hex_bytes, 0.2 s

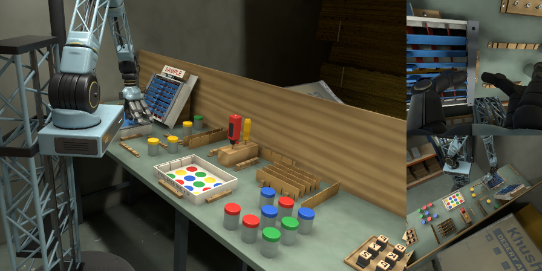R -321 582 1635, 10 99 -11, 64 -15 -75, 28, tips 0 -27 158, 30 124 157, 0 25 160, -30 122 159. Base. Camera 672, 2 37 93, 100 -6 0

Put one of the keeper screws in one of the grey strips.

81682B7468008087C7DCE80083E7FF8008008008007BB801800800800800800800
